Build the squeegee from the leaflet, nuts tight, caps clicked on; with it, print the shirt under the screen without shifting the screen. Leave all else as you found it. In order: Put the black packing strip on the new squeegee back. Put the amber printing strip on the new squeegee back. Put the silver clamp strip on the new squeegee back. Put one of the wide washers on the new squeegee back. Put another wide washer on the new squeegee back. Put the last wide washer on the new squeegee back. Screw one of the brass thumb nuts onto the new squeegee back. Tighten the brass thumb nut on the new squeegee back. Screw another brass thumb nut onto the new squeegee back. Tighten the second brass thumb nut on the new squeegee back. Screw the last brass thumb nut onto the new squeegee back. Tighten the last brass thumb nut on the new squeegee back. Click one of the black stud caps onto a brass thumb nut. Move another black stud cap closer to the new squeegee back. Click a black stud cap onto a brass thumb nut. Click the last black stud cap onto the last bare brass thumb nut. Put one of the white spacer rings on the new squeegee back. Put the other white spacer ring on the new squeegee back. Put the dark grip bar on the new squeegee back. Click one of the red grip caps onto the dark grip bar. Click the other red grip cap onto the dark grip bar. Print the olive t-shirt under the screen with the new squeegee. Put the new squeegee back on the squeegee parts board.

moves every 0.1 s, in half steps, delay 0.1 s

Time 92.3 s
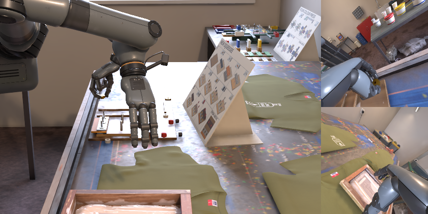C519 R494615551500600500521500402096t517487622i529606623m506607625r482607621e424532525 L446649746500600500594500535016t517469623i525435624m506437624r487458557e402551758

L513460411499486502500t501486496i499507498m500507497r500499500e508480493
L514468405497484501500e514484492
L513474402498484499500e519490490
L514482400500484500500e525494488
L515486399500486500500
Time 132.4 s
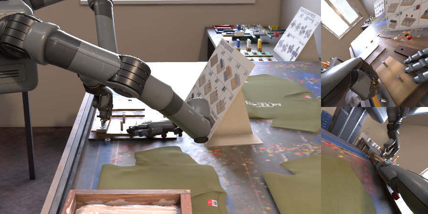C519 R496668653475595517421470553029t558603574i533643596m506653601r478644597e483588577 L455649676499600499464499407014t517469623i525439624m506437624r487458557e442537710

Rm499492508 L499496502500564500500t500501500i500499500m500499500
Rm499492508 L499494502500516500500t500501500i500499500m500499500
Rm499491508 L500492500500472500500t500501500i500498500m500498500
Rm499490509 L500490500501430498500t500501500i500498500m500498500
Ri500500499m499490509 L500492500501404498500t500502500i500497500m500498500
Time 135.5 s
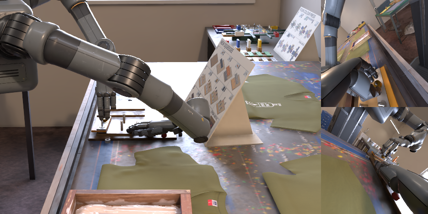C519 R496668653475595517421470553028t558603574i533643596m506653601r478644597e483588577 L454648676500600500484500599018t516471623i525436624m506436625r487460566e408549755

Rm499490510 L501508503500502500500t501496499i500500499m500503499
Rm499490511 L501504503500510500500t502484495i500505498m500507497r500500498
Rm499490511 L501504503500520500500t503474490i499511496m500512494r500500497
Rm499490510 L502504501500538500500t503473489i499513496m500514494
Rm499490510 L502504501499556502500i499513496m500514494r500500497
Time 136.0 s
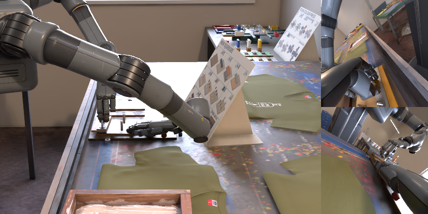C519 R496668653475595517421470553029t558603574i533643596m506653602r478644597e483588577 L454649677500600500494500600015t517468623i525437624m506437625r487460564e410551754

Rm499490509 L502506501499576502500r500500497
Rm499491509 L502506501500594500500t502475490
Rm499491509 L503506499500606500500r500500497
Rm499491509 L503506499500616500500e584506430
Rm499491510 L501504498502622501500
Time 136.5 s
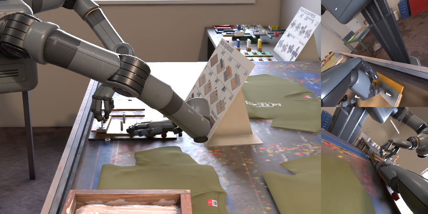C519 R496668653475595517421470553029t558603574i533643596m506653601r478644597e483588577 L454649677501600499568500573015t517468623i525438624m506437624r487460560e426556743

Rm499491510 L501504498502620501500t502474490m500514494r500499498
Rm499490510 L501504498502622501500
Ri500500501m499490510 L500504500502622501500
Rm499490510 L500504500502620501500r500499499
Rm499490509 L498504499502622501500e532470431
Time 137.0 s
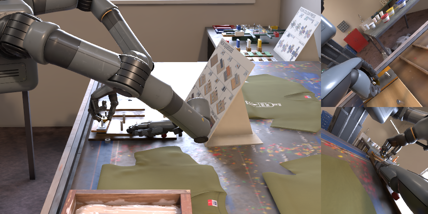C519 R496668653475595517421470553029t558603574i533643596m506653601r478644597e483588577 L455649677500600499596500471014t517469623i525438624m506437624r487459558e440553723

Rm499490509 L498502499500622500500
Rm499490510 L498502499500622500500
Rm499490510 L499502502502620501500
Rm499490511 L499502502502620501500e501450462
Rm499490510 L499502502502622501500
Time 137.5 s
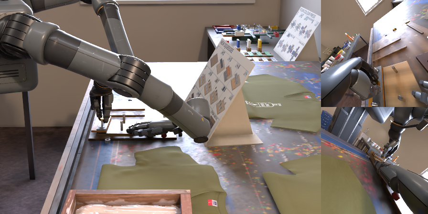C519 R496668653475595517421470553029t558603574i533643596m506653601r478644597e483588577 L455649676500600499518499402015t517469623i525438624m506437624r487458557e443542711

Rm499490510 L498502504500618500500t501480493i499508498m500510496r500499499
Rm499490510 L498500504500594500500t500493498i500503499m500504499r500499500
Rm499490510 L500498504500564500500t500501500i500499500m500499500r500501500
Rm499490510 L500498504502518501500t500501500r500501501
Rm499490510 L501496503503472499500t499501500i500498500m500498500
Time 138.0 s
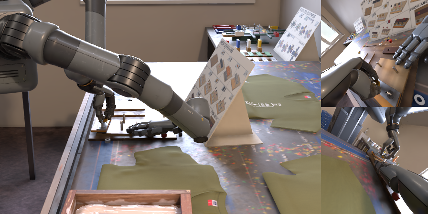C519 R496668653475595517421470553029t558603574i533643596m506653602r478644597e483588577 L454649676500600499440499420018t518472624i525437624m506437625r487458557e440533709

Rm499490510 L501492503501428498500t499501500i500498500m500497500
Rm499491510 L502490501500400500500t499501499i500498500m500497500
Rm499491510 L500492500500390500500i500499500
Rm499490510 L500492500500386500500t500501500i500499500r500501504e505538519
Rm499489510 L500494500500386500500i500499500m500499500r500501505e500536530
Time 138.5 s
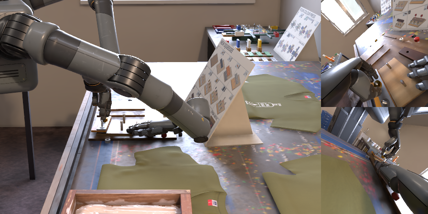C519 R496668653475595517421470553029t558603574i533643596m506653602r478644597e483588577 L454647676501600500514500401023t517473623i525435624m506433624r487458558e442542712

Rm499489510 L502498501500386500500i500498500r500502506
Rm499491509 L501502503500388500500r500501505
Rm499491509 L501502503500386500500r500500504
Rm499491509 L501502503498386499500e473526561
Rm499491509 L501502503498386499500
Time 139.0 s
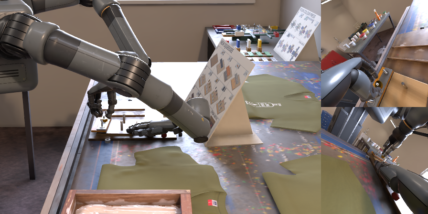C519 R496668653475595517421470553029t558603574i533643596m506653601r478644597e483587577 L454646676500600501593500464025t517474623i525433624m506433624r487460566e439551725

Rm499491509 L499502502498386499500r500500501
Rm499491509 L499502502498386499500
Rm499491509 L501502503500388500500e434498573
Rm499491509 L501502503500386500500
Rm499491510 L499500502498386499500
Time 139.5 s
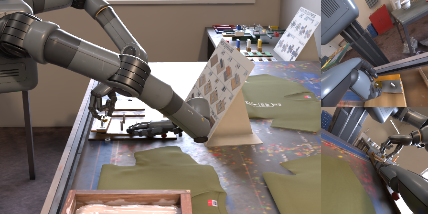C519 R496668653475595517421470553029t558603574i533643596m506653601r478644597e483588576 L454646677500600501577500564025t517474623i525433624m506433624r487460567e424553744

Rm499490510 L499500502499390497500
Rm499490510 L497500501499414497500
Rm499491509 L498500499498442499500
Rm499491509 L501500498498472499500
Rm499491509
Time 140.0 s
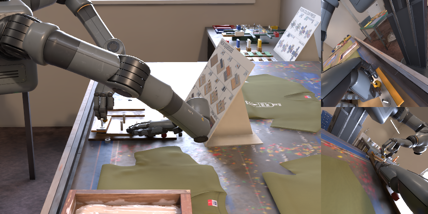C519 R496668653475595517421470553028t558603574i533643597m506653602r478644597e483588577 L454646677499600500509500600025t517474623i525433624m506433624r487460567e411551754

Rm499491509 L502500501500498500500
Rm499491509
Rm499491509
Rm499491509
Rm499491509 L500504500t500498500i500501500m500503500
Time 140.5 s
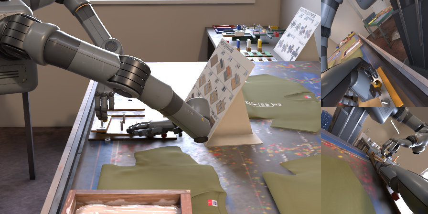C519 R496668653475595517421470553029t558603574i533643596m506653601r478644597e483588577 L454646677500600500508500600025t517474623i525433624m506433624r487460567e410551754

Rm499491509 L503514499t500495500i500503500m500505500
Rm499491509 L503522499
Rm499491509 L502516501t500496500i500503500m500505500
Rm499491509 Lt499500500i500499500m500501500
Rm499491509 L500502500t501486495i500506498m500507497r500500498
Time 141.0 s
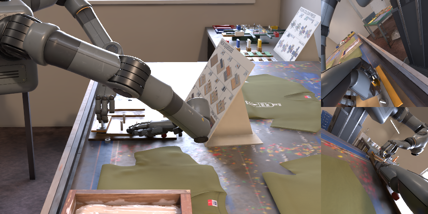C519 R496668653475595517421470553029t558603574i533643596m506653601r478644597e483588577 L454649677500600500508500600017t517470623i525435624m506437625r487460566e411553753

Rm499491509 Lt503472489i499513496m500513494r500500497
Rm499491509 Lt504468486i499516495m500515492
Rm499491509 L500500500500504500500m500515493r500500497
Rm499491509 L500500500500516500500i499515495m500516493r500500497
Rm499491509 L501500498500534500500i499515495
Ri500500499m499491509 L503500499500564500500t505470487r500500497e548504472
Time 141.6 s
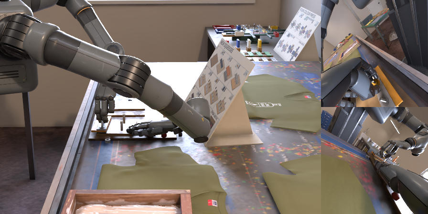C519 R496668653475595517421470553029t558603574i533643596m506653601r478644597e483588577 L454649677500600500520500598014t517468623i525436624m506438624r487460562e413554752

Rm499491509 L500500500502590501500
Ri500499500m499491509 L500500500502602501500t504468485i499517494m500516492r500500497
Ri500500501m499491509 L500500500502602501500t503466484i499518494m500517492r500499497
Ri500499501m499491510 L500500500502604501500t503465483
Rm499490510 L499500502502604501500t502466483
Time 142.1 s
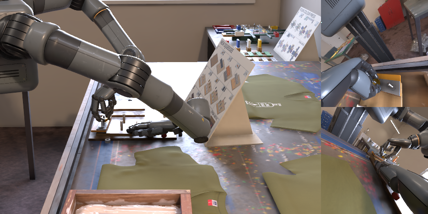C519 R496668653475595517421470553029t558603574i533643596m506653601r478644597e483588577 L455649677500600500589500545013t519467623i525436624m506439624r487459557e431555738

Ri500500501m499490510 L499500502502604501500m500516492r500499499
Ri500499502m499490510 L500500500502602501500
Ri500499501m499490510 L502500501503580499500e531478444
Ri500499501m499490510 L499498502501556498500
Rm499490510 L499498502500530500500t498467484i498519492m500515492r500499500
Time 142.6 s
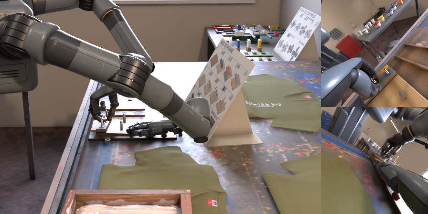C519 R496668653475595517421470553029t558603574i533643596m506653601r478644597e483588577 L455650677501600501595499468012t523467623i525435624m506441624r487458556e440552723

Rm499490510
Rm499490510
Rm499490510 L500498500501502498500
Rm499490510 Lt495466484m500513493
Rm499490510
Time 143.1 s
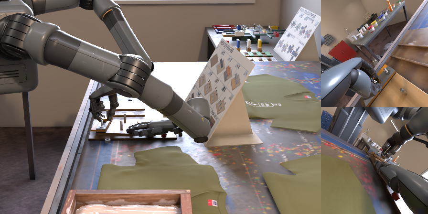C519 R496668653475595517421470553029t558603574i533643596m506653601r478644597e483588577 L455650677501600502593500464012t523467623i525435624m506441623r486457556e440552722

Rm499490510
Rm499490510
Rm499490510 Lt496474489i499514495m500511495
Rm499490510 Lt498491497i500505498m500504498
R501510498m499490511 L498496499t500501500i500499500m500499500
R501512498m499489511 L500492500t500501500i500499500m500499500
Rm499489511 L500490500500496500500t500501500i500499500m500498500
R501512498m499489511 L502490501500480500500t500501500i500498500m500498500
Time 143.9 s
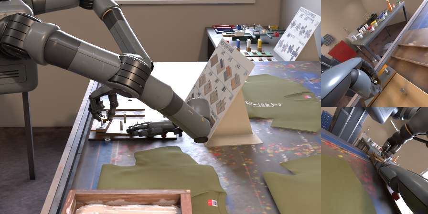C519 R496668653475595517421470553029t558603574i533643596m506654601r478644597e483588577 L455649677501600501593500464018t521470623i525433624m506439624r486457556e440551722

Rm499489510 L501494503497466501500t500502500i500497500m500497500
Rm499489511 L503496504497464501500t499504500i500498500m500496500r500501502
R501512498m499489511 L503496504499470502500t497503500m500496500r500501505
Rm499488511 L503496504500466500500t497502500i500502500r500501505
Ri500498501m499488512 L501496503498462499500t497501500r500501505
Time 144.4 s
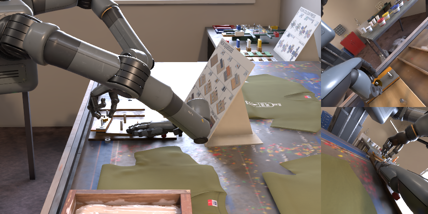C519 R496668653475595517421469553029t558603574i533643596m506654600r478644597e483588577 L455647677500600501600500491024t520473623i526431624m506434624r487458560e437552729

Rm499488512 L501496503497474501500r500501505
Rm499488512 Lm500499500r500501504
Ri500499501m499488512 Lr500501503
Ri500500501m499488512 Lt499500500
Rm499488512
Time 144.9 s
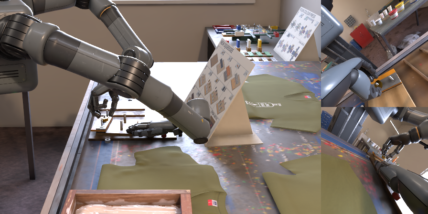C519 R496668653475595518421469553029t558603574i533643595m506654600r478644597e483588577 L455646678500600500600500507025t518474623i525433624m506433624r487460566e435553731

Rm499487513
Ri500498503m499487513
Rm499487513
Rm499487513 L502504501t500498500i500501500m500502500
Ri500499501m499487513 L501514503t500496500i500503500m500504500
Rm499487513 L501522503
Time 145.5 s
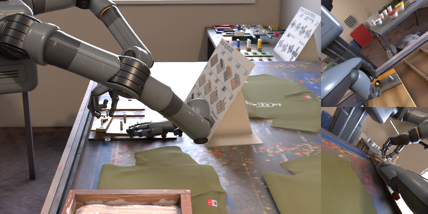C519 R496668653475595518421469553029t558603574i533643596m506653601r478644597e483588577 L455647678500600500600500506023t517473623i525433624m506433624r487460566e435553731

Rm499487513 L503516504t500497500i500503500m500504500
Ri500498501m499487513 Lt500502500i500499500m500504500
Ri500498502m499487513 Lt500501500m500499500
Rm499487512 Lt502486496i500506498m500505497r500500499
Ri500498503m499487512 Lt503472490i499513496m500512494r500500497
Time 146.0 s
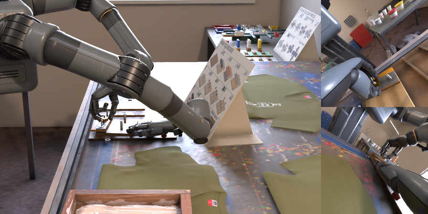C519 R496668653475595518421469553029t558603574i533642596m506653601r478644597e483588577 L455649678500600500600500506020t516472623i525435624m506436624r487460566e436555731

Ri500498502m499487512 L502502501500504500500t503476492i499511497m500511496
Rm499487512 L500500500500522500500i499511497m500511496r500500497
Rm499487512 L502500501500544500500t504476491i499512496m500512495r500500497
Rm499487512 L502500501502554501500t503475490
Rm499487512 L502500501502554501500t502471488i499514495m500513494r500500497
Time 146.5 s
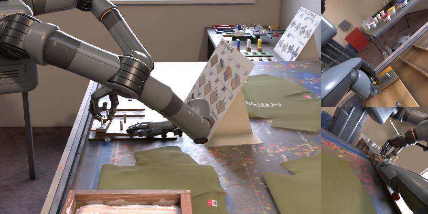C519 R496668653475595518421469553028t558603574i533642597m506653601r478644597e483588577 L455649678500600500599500485014t519468623i525437624m506439623r487460562e438554726

Rm499487513 L502500501500534500500t501468485i499516494m500514493r500500497
Rm499487513 L499500502500512500500t500466484i499518494m500514493
Ri500498503m499487513 Lt499467484r500499498
Rm499487513 Li499518493
Ri500498502m499487513 Lr500499499
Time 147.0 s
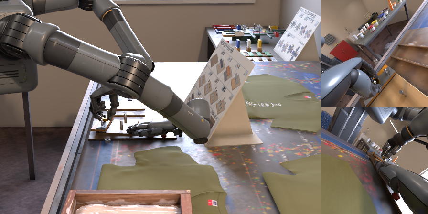C519 R496668653475595518421469553029t558603574i533643597m506653601r478644597e483588577 L455649678500600500594500466013t521467623i525436624m506439623r487459558e440553724

Rm499487513
Rm499487512 Lt498467484r500499499
Rm499487512
Rm499487512 L499500502500504500500
Ri500498503m499487512 L499500502500520500500
Rm499487512 L499500502500538500500
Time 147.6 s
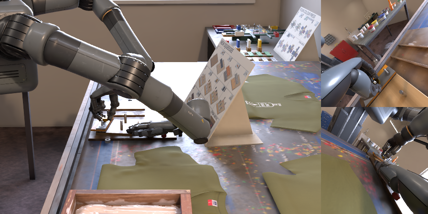C519 R496668653475595518421469553028t558603574i533642597m506653601r478644597e483588577 L455649678500600500593500464013t520467623i525437624m506439623r487458557e440553723

Ri500498502m499487513 L500500500500548500500t497467484r500499500
Rm499487513 L500500500500546500500e510482474
Rm499487513 L500500500500530500500
Ri500499502m499487512
Ri500498502m499487512 Lt497468484
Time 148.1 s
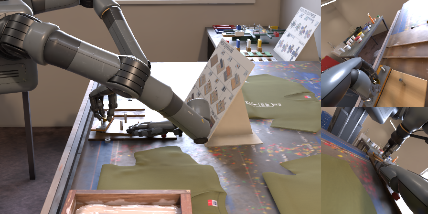C519 R496668653475595518421469553028t558603574i533642597m506653601r478644597e483588577 L455649678500600500577500436013t520467623i525436624m506439623r486457557e442550719

Ri500498502m499487512
Ri500499501m499487513
Ri500499502m499487512
Rm499487513 Lt496468485
Rm499487513
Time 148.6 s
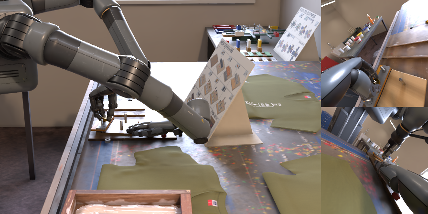C519 R496668653475595518421469553029t558603574i533643596m506653601r478644597e483588577 L455649678500600500577500436013t520467622i525436624m506439623r486457557e442550718

Rm499487513 L499500502499504502500
Ri500499501m499486513 L499500502499516502500
Rm499487512 L499500502500526500500
Rm499486513 L497500501500532500500
Ri500499500m499486513 L498500499500532500500t496468484
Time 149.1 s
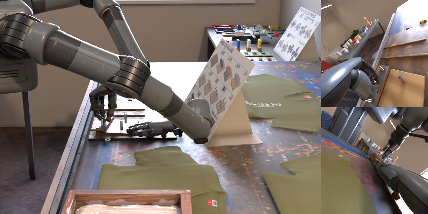C519 R496668653475595518421469553029t558603574i533643596m506653601r478644597e483588577 L455649678500600500569500428013t518468623i525436624m506439623r486457557e442549717

Rm499486513 L498500499500520500500
Ri500499501m499486513
Ri500498502m499486513
R502512496m499486513
Rm499486513
Rm499486513
Ri499498503m499486513
Rm499486513
Rm499486513 L499500502500506500500
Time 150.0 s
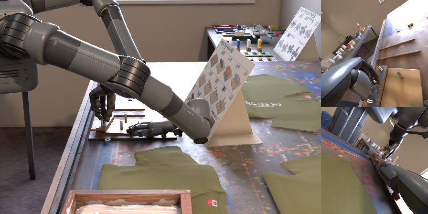C519 R496668653475595518421469553028t558603574i533642597m506653601r478644597e483588577 L455649678500600500561500421014t517468622i525436624m506439623r486457557e442548716

Ri500499501m499487513 L499500502500516500500
Rm499487513 L498500499500526500500
Rm499487513 L500500500500532500500
Rm499486513 L502498501498532499500t510472489i498523492m500514494
Rm499487513 L505502498498520499500t514481492i498519493m500513494
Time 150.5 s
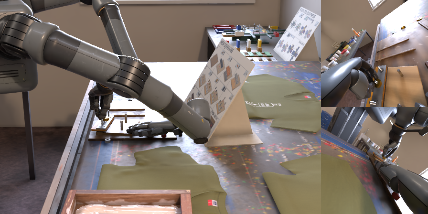C519 R496668653475595518421469553028t558603574i533642597m506653602r478644597e483588577 L454649678500600500546500411000t506453616i525438624m506443622r486457557e442546715

Rm499487512 L506502497t514481492
R502514496m499487512 L507502495500502500500t513479491i498519493m500516493
Rm499487512 Lt513479490
Rm499487512 L509504496i498521492
Rm499487512 Lt513477488i498522491m500518491
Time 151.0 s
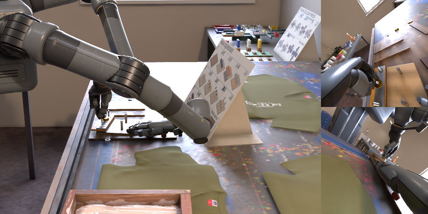C519 R496668653475595518421469553028t558603574i533642597m506653602r478644597e483588577 L454649679500600500540501408000t508452618i525439625m506443624r486457557e442545714

Rm499488512
Rm499488511
Rm499488511 Lt511478489
Rm499488511 L509504496t509487494i499515494m500511494r500501502
Ri499500500m499488511 L509502496t509506502i500503498m500499498r500502506
Rm499488511 L509498496t507519505i501494500m500490500r500501507
Rm499488512 L509494496498496499500t507522506i501493500m500490501
Rm499488512 L513494498499480497500t507524505i501492500r500501505
Rm499488512 L509500500500462500500t508520503i500497500
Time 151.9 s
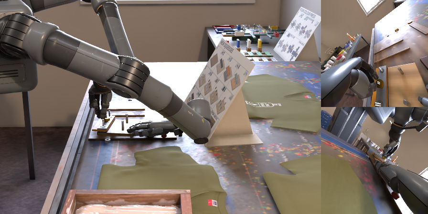C519 R497668653475595518421469553028t558603574i533642596m506652602r478644597e483588577 L455648678500600500542500409017t514468622i525434625m506434624r487458564e442545715

Rm499488511 L506500501500458500500t504507501m500499500
Rm499488512 L506496501500460500500t500498500
Rm499488512 L506496501500458500500t498494500
Rm499488511 L506498501500460500500
Rm499488511 L504500500500474500500
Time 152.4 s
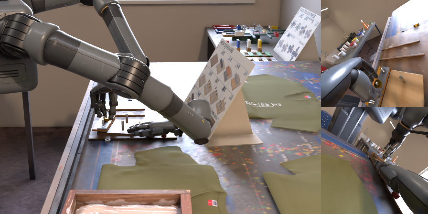C519 R497668653475595518421469553028t558603574i533643596m506653602r478644597e483588577 L456647678500600500574500432027t517476624i525432624m506433625r487460567e441549719

Rm499488511 L502500501500490500500
Rm499488511
Rm499488512
Rm499488512
Rm499488512
Ri500500501m499489512
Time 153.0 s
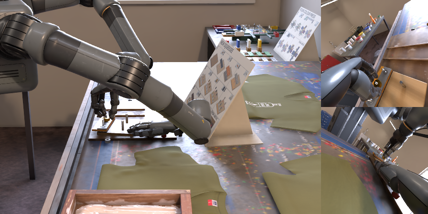C519 R497668653474595518421469553028t558603574i533643596m506653602r478644597e483588577 L457647678500600500579500438025t517474624i525432624m506433625r487460567e441549719

Rm499489512
Rm499488511 L500502500t500497500i500502500m500503500
Rm499489511 L499512502t500494500i500504500m500505500
Rm499490510 L499518502i500504500m500505500
Rm499489511 L499514502t500494500i500504500m500505500
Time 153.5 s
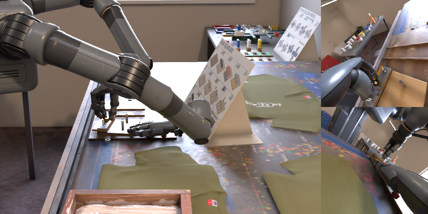C519 R497668653475595518421469553029t558603574i533643597m506653602r478644597e483588577 L456649678500600500579500438018t517470624i525435625m506436625r487460567e442551719

Rm499489510 Lt500493498m500503499
Ri499500500m499489510 Lt502479492i499510497m500510495r500500498
Rm499489511 Lt504466484i499517494m500516492r500500497
Rm499489511 Lt505463482i498519493m500518491
Ri500500499m498489511 L499502502500504500500t505463482i498519493m500518491r500500497
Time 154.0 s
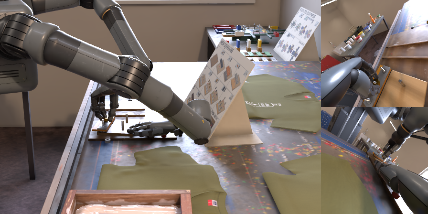C519 R497668653474595518421469553029t558603574i533643597m506653601r478644597e483588577 L457649678500600500579500438014t516467623i525436624m506438624r487460564e442551719

Rm498489511 L499502502500524500500r500500497
Ri500500498m498489511 L499502502500544500500e506478476
Ri500500499m498489511 L500500500500554500500r500500497
Ri500500498m498489511 L502500501500552500500
Ri500500499m498489511 L504502502500534500500
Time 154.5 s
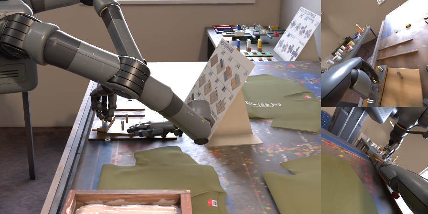C519 R497668653475595518421469553029t558603574i533643595m506653601r478644597e483588577 L456649678500600500552500415012t522466623i525435625m506439624r487460560e443547714

Ri500500501m498489511 Lt499465482i498522491m500516492r500499497
Ri500499502m498489511
Ri500499501m498489511
Rm498489511
Ri500500501m498489511 Lt497466483r500499499
Ri500499502m498489511
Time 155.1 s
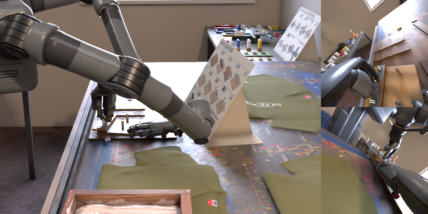C519 R497668653475595518421469553029t558603574i533643596m506653601r478644597e483588577 L456649678500600501547501412012t522466623i525435625m506439624r487459557e443546714

Ri500500501m498488511 L502500501
Rm498488511 L502500501498504499500t496466483r500499500
Rm498489511 L502500501498516499500
Ri500498502m498488511 L502500501500530500500
Ri500497503m498488512 L502500501500536500500t494466483m500515493
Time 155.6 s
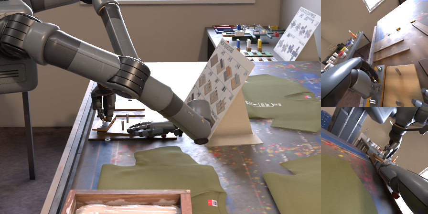C519 R497668653475595518421469553029t558603574i533643596m506653601r478644597e483588577 L456649678501600500541500409012t523466623i525434625m506440624r486457556e443545713

Ri500498502m498488512 L500500500500534500500
Ri500500499m498488512 L500500500500524500500
Rm498489511
Rm498489511
Rm498489511 Lt493466483
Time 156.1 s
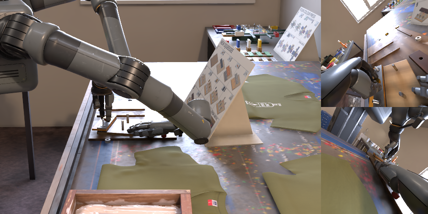C519 R497668653475595518421469553029t558603574i533643596m506653601r478644597e483588577 L456649678501600500523500403012t522466623i525434625m506439624r486457556e443543712

Rm498489511
Ri500500501m498489512
Rm498488512
Rm498488512 Lt492466483
Rm498488512
Ri500500499m498488511 L503502499498512499500
